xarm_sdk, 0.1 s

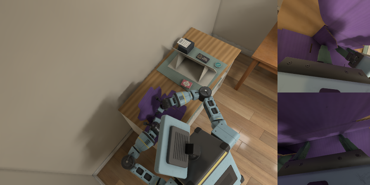R 578 -154 17, 32 7 -94, 20 -98 0, 96. L 536 -38 34, 51 -32 -80, 18 -87 47, 0. Base. Camera 122 207 1562, 41 -20 -89, -68 -72 -16
right.set_servo_cartesian([578.1, -153.8, 17.2, -180.0, -19.2, 11.4])
right.set_gripper_position(745)
left.set_servo_cartesian([535.8, -37.7, 33.6, 149.7, -22.7, 24.6])
left.set_gripper_position(0)
base.move(0.0, 0.0, 0.0)

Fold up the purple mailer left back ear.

right.set_servo_cartesian([575.1, -154.7, 2.3, -179.8, -17.8, 11.0])
right.set_gripper_position(742)
left.set_servo_cartesian([556.3, -45.2, 32.7, 153.0, -23.7, 23.2])
